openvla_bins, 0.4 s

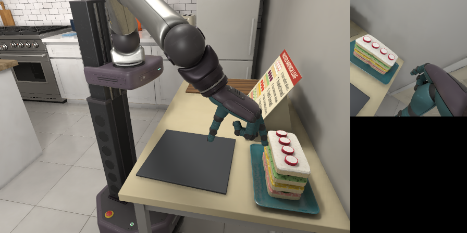R 139 51 517, 4 88 47, 98 6 -20, 71, tips 15 -12 123, 15 106 123, 6 43 74, -10 40 66, -22 39 59. Base. Camera 522, -4 -88 -47

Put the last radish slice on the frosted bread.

done
